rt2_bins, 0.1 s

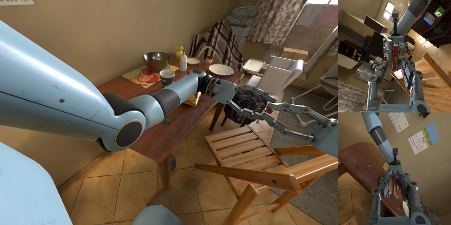R 462 0 252, 0 100 1, 49 -1 87, 14. L 497 3 234, -1 -100 0, -49 1 -87, 38. Camera 134 53 464, 54 46 -71, 65 -76 0

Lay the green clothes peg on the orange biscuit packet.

0 128 128 128 128 128 128 255 128 132 128 128 128 128 161
